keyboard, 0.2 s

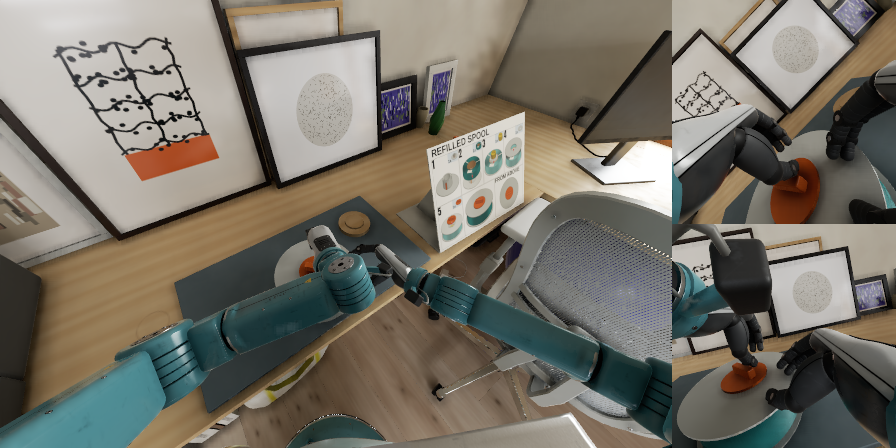R 37 493 307, -85 53 5, -7 -20 98, 34, tips 15 22 123, 21 71 126, 4 71 125. L -37 476 341, -15 93 33, 39 36 -85, 25, tips 14 -30 123, 21 -70 125, 4 -70 125. Base. Camera 584, 0 74 68, 100 0 0

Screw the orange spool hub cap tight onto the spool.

R> z10 thumb 0 -1 1 L> a3 s19 q4 z5 thumb 1 2 1
